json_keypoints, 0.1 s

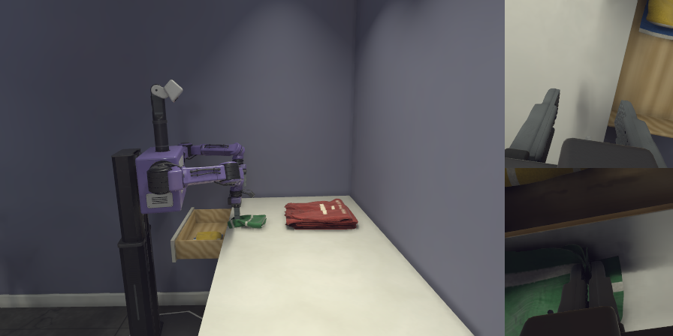R 388 160 817, 0 -3 -100, 15 99 -3, 7. L 423 373 943, 0 -21 -98, -99 14 -3, 57. Base. Camera 283 -1547 1456, 11 97 -21, 99 -12 -3
{"right": {"points": [388.5, 164.2, 937.0, 386.4, 146.6, 817.6, 390.3, 173.5, 816.6]}, "left": {"points": [422.3, 398.5, 1060.1, 384.7, 378.4, 941.5, 461.0, 367.8, 944.2]}, "base": [0.0, 0.0, 0.000]}

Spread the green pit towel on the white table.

{"right": {"points": [388.6, 160.8, 932.0, 386.3, 144.2, 812.5, 389.9, 168.6, 811.6]}, "left": {"points": [423.3, 398.4, 1059.8, 385.5, 378.3, 941.2, 461.8, 367.7, 943.8]}}
